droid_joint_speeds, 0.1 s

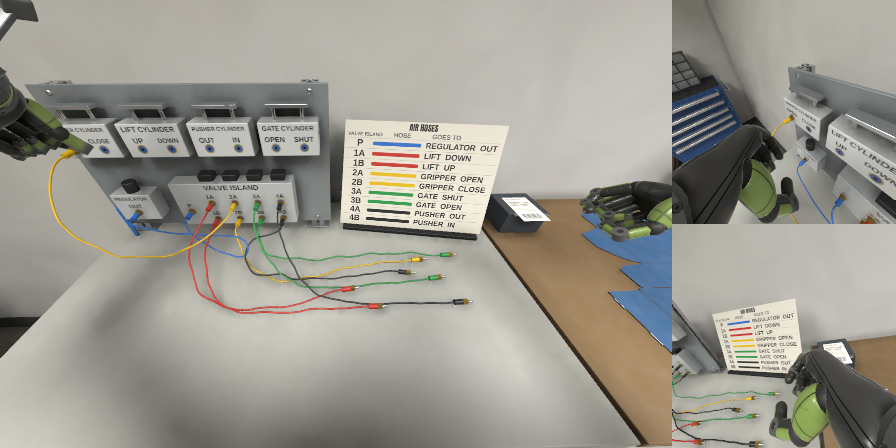R joints 124 102 -103 97 -55 63 -159, 412 -437 1087, 15 77 -62, 98 -18 1, 15, tips 17 25 106, 17 68 107, 6 43 74, -10 40 66, -21 39 59. L joints 99 65 -59 97 -126 108 -86, 513 443 1174, 43 -14 -89, -32 -95 -1, 15, tips 17 -26 106, 17 -68 108, 6 -43 74, -10 -40 66, -21 -39 59. Torso joints 367. Base. Camera 106 -2 1345, 76 -1 -65, -2 -100 0

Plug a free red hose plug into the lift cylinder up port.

[-0.01, 0.01, -0.01, 0.01, 0.00, -0.01, -0.01, 0.84, 0.000, 0.000, 0.000, 0.000, 0.000, 0.000, 0.000, 0.000, 0.000, 0.000, 0.000, 0.000, 0.000, 0.000, 0.000, 0.67, -0.05, -0.76, 0.54, 0.68, -0.01, 0.46, 0.84, 0.000, 0.000, 0.000, 0.000, 0.000, 0.000, 0.000, 0.000, 0.000, 0.000, 0.000, 0.000, 0.000, 0.000, 0.000, 0.006, 0.000, 0.000, 0.00]
